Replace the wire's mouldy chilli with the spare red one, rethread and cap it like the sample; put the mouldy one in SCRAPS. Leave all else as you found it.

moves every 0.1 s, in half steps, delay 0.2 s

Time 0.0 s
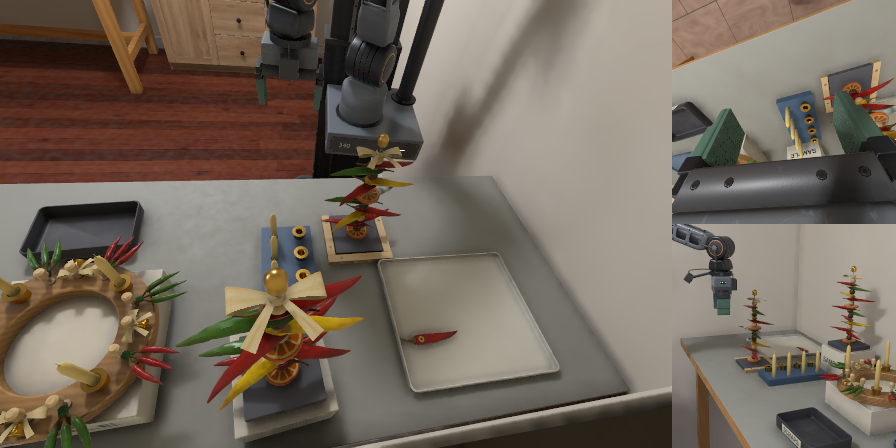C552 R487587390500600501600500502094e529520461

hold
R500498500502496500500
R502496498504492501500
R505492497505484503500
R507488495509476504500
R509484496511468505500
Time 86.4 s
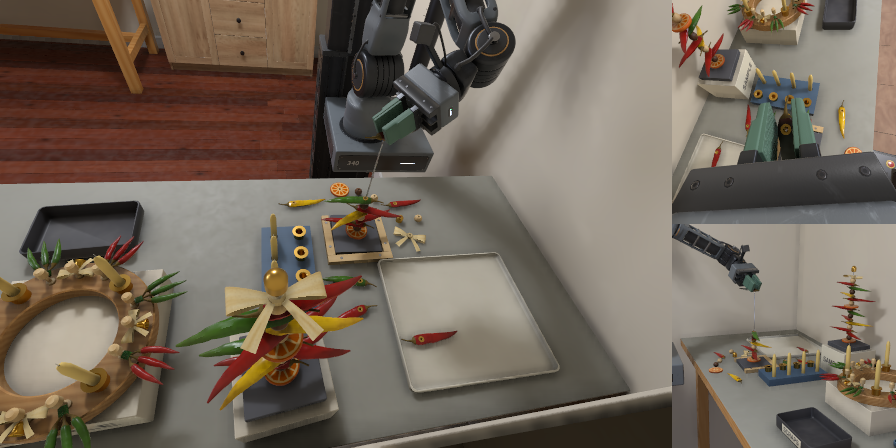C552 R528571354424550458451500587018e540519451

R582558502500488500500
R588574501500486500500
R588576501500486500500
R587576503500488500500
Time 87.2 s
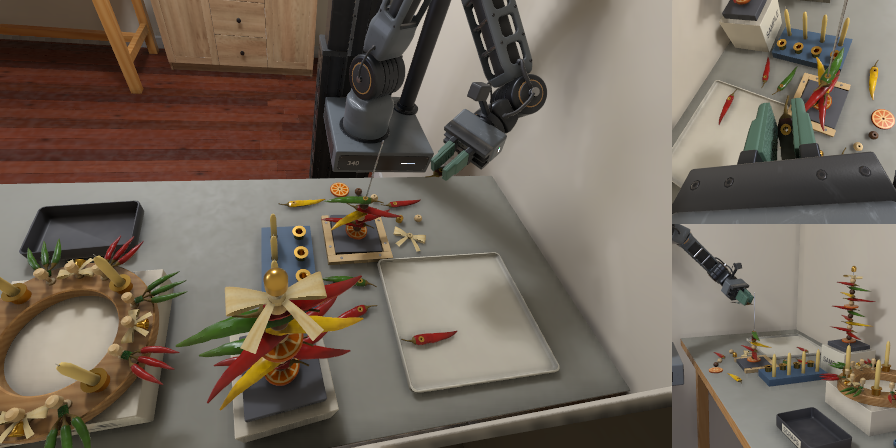C552 R563596355433550445437500577018e553522436

R571588501500486498500
R551598501500486498500
R531606499500488498500
R515612497500488500500
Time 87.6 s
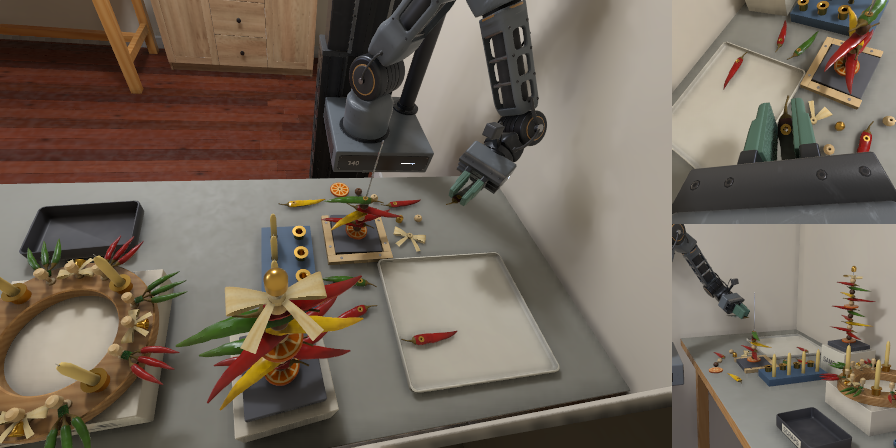C552 R578615356439550439429500571018e566529427

R506610499500488500500
R500596500500490500500
R500574500500492498500
R500548500
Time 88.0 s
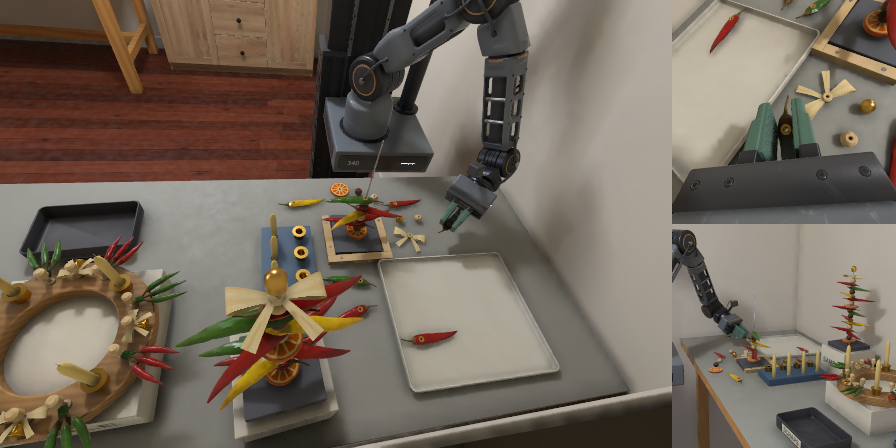C552 R580638355444549434424500565018e577539417

R500524500502500500514
R500508500
R500502500500500500500
hold
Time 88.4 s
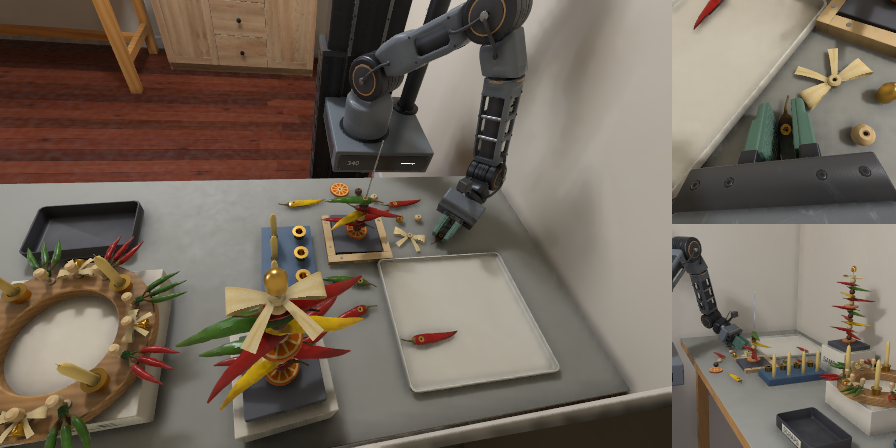C552 R580645355445550433423500564018e580543414

hold
hold
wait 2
R498484498500502500500
R493468494500506500500
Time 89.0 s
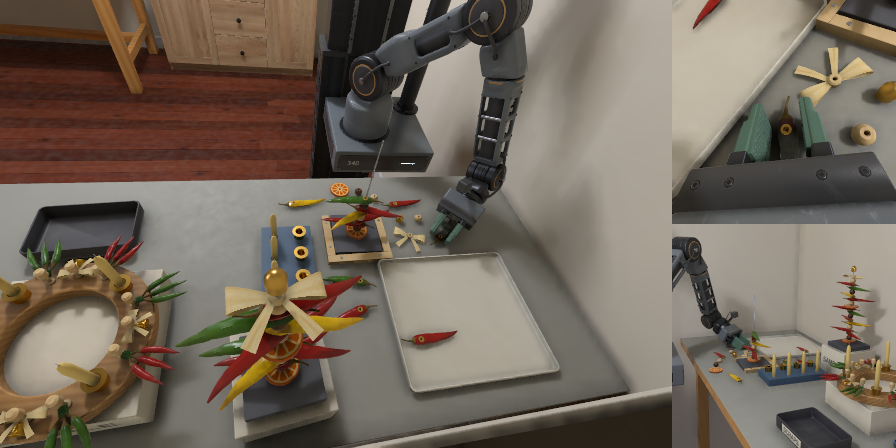C552 R580645355445550433423500564032e580543414

R475456476500514500500
R457456454500522500500
R446472431500528500500
R445492416500528500500
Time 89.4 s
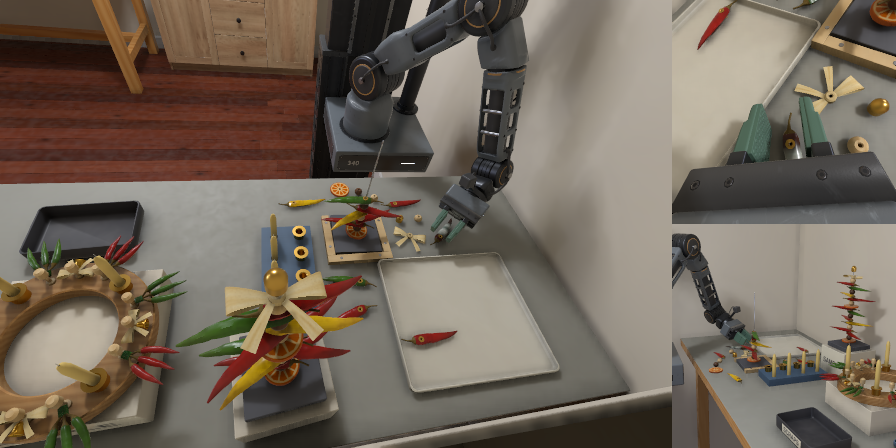C552 R575637350439550439429500571032e575540414

R451502407500528500500
R460504405500526500500
R466504402500526500500
R469504401500526500500
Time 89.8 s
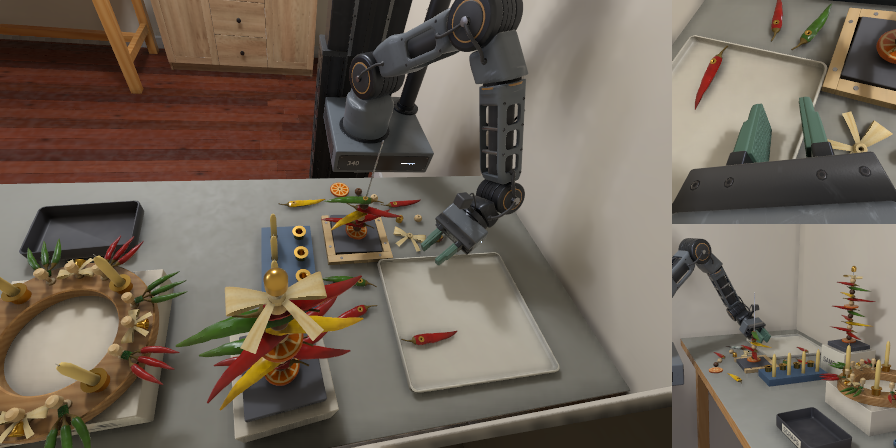C552 R565636331427550453446500584032e571547402

R471504399498524500500
R473504400498524502500
R477502409500522502500
R481502418500520500500
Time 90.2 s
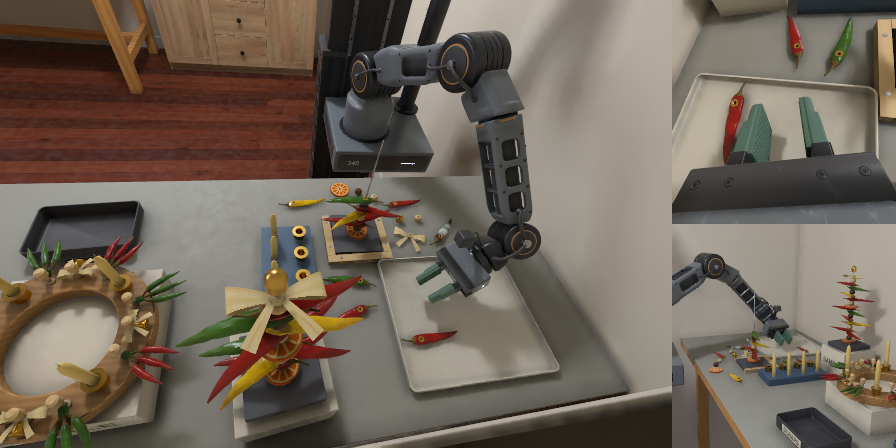C552 R558636310420550468463500593032e569563389

R486502433498516500500
R490504451498510500500
R494502472500506500500
hold
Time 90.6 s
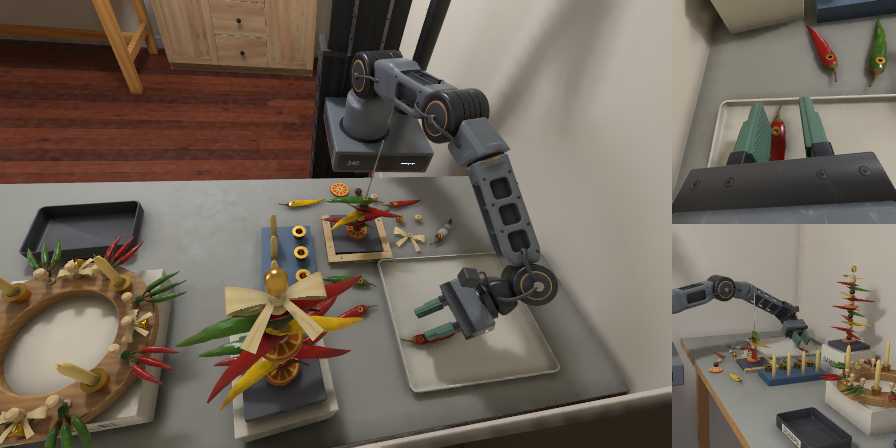C552 R555637296416550478475500597032e567584381

R500500498
hold
hold
hold
hold
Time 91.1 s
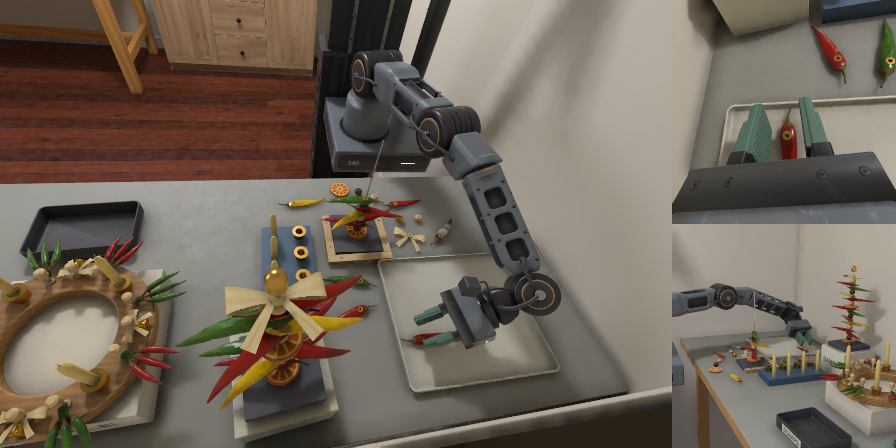C552 R555637294416550479476500597032e567588381

R502502500
hold
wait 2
R500512498500496500500
R501524496500494500500
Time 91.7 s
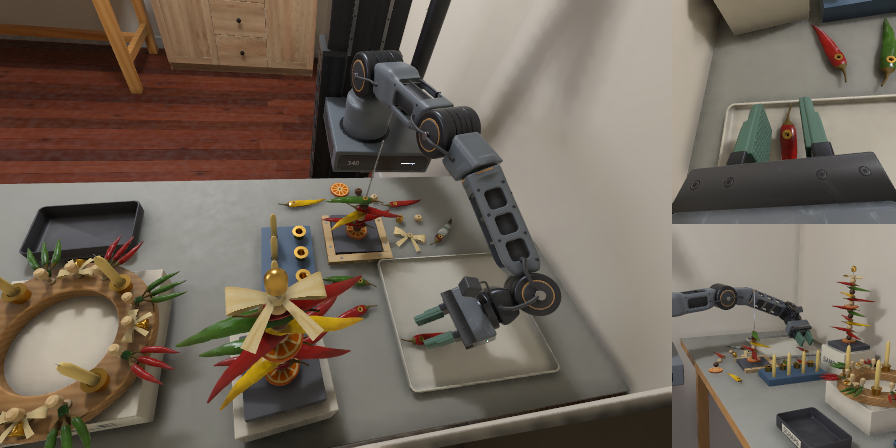C552 R555637294416550479476500597032e567588381

R501532496500494500500
R501530496500494500500
R500518498
R500504498500498500500
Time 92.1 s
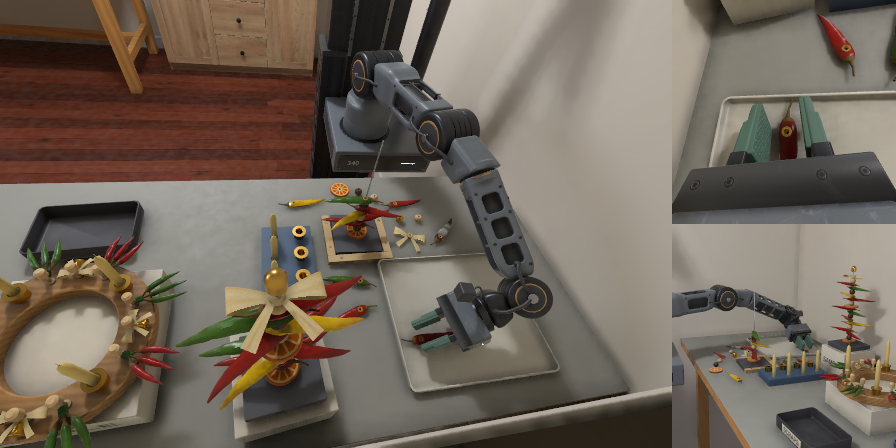C552 R555643294417550475471500596032e567590380

hold
R500500500500500500483
hold
hold
hold
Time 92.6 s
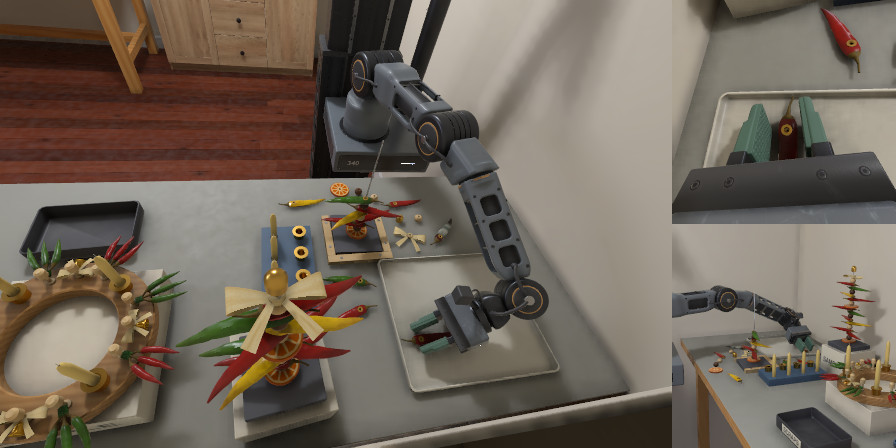C552 R555644293417550475471500596031e567590380

hold
hold
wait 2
R499482504500498500500
R496462509
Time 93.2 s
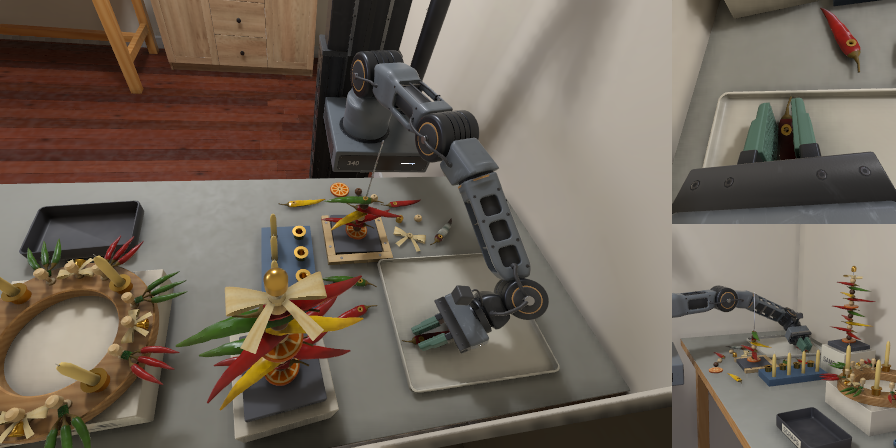C552 R555644293417550475471500596018e567590380

R489436524498496500500
R481420541500494500500
R473406556500494500500
R472408561500496500500
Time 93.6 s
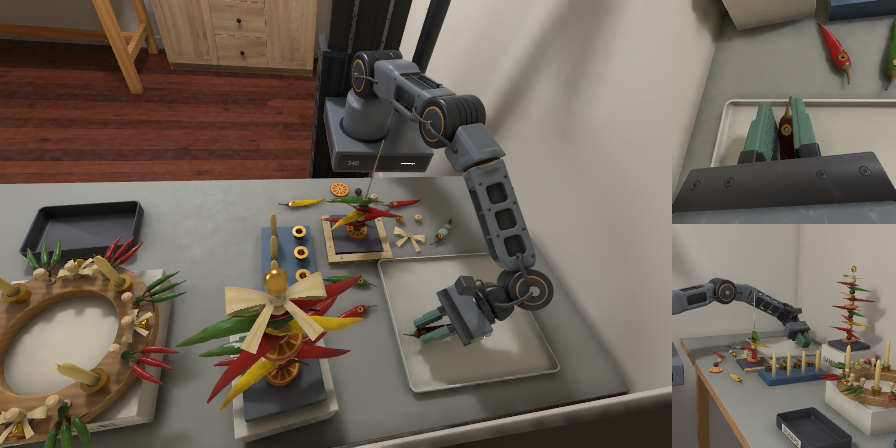C552 R553634297418550472468501595018e566571384

R470412563502496500500
R469414565502494500500
R466414568500494500500
R466414568500494500500
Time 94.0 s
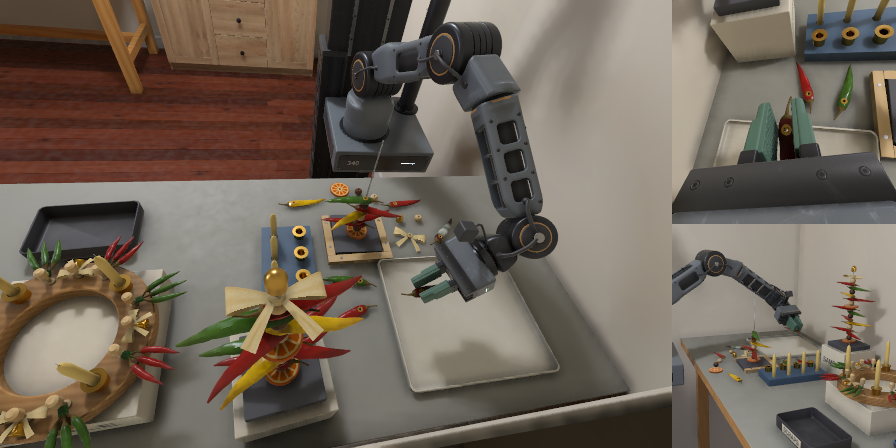C552 R547615310419550468464500593018e560547397

R466416568502494500500
R466416568502494500500
R466416568500494500500
R466416568500494500500
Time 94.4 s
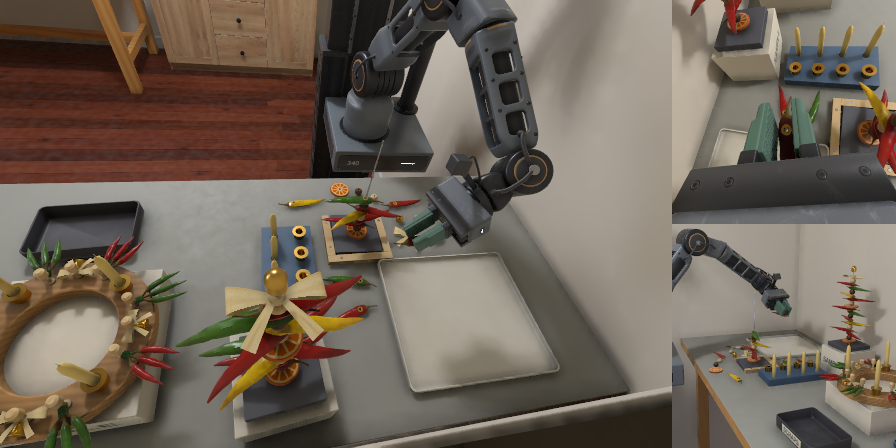C552 R541597324421550464458500591018e553530415

R468418569502494502500
R469424565502494502500
R477440548
R485460531500498500500
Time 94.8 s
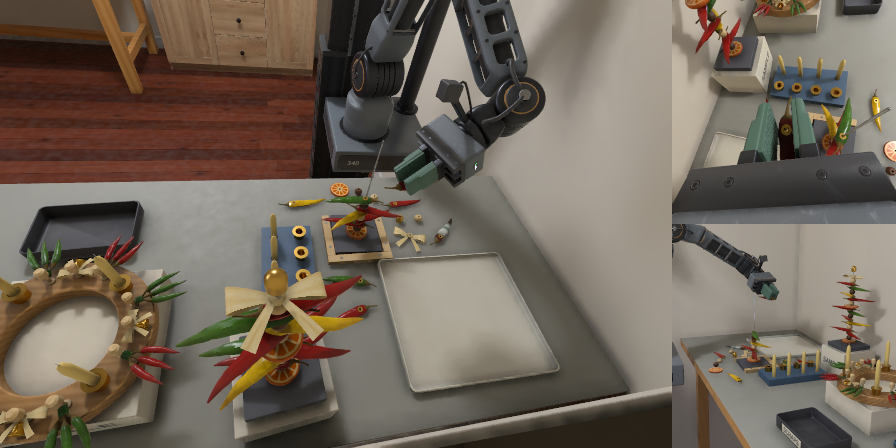C552 R534579339423550460454500589018e545521436

R493482513
R497494503
hold
R500500500
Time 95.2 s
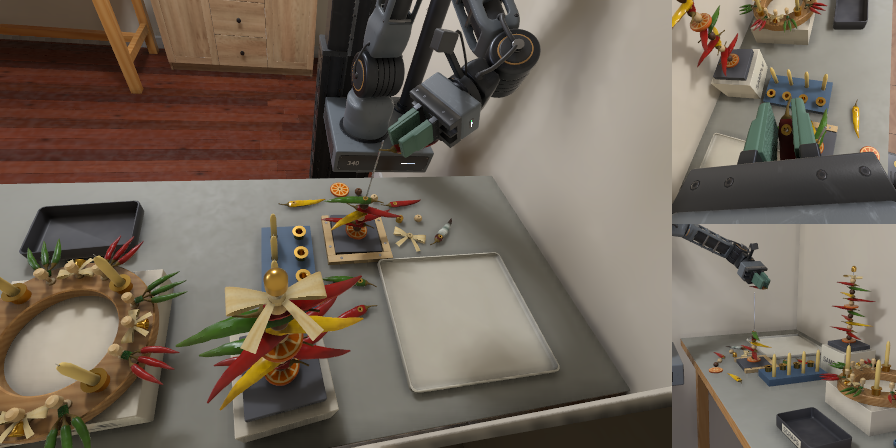C552 R531572345424550458452500588018e543520442

hold
R496500507
R490500516
R481498531
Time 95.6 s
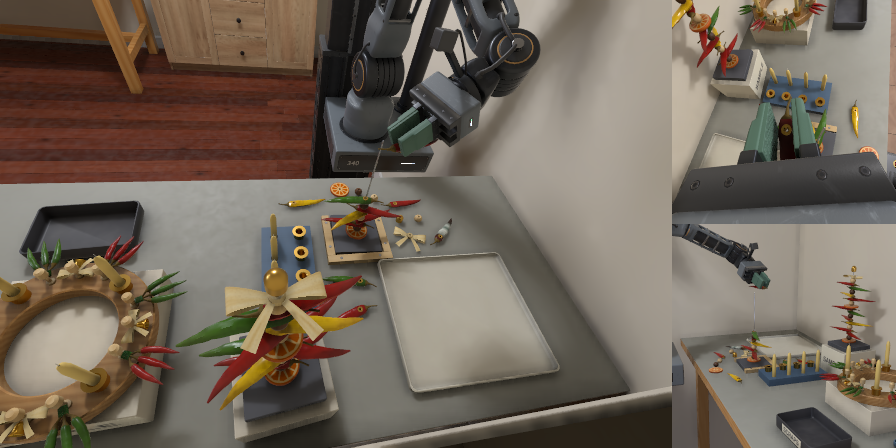C552 R531572345424550459452500588018e543520442

R477500538
R481500533
R487502522
R494506511
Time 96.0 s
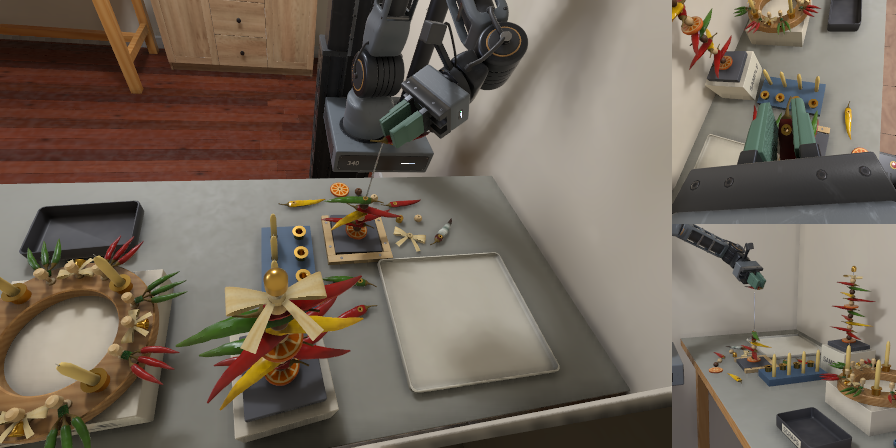C552 R527572352424550458452500588018e540519449

R499512504
R500518500
R500528500
R500548500
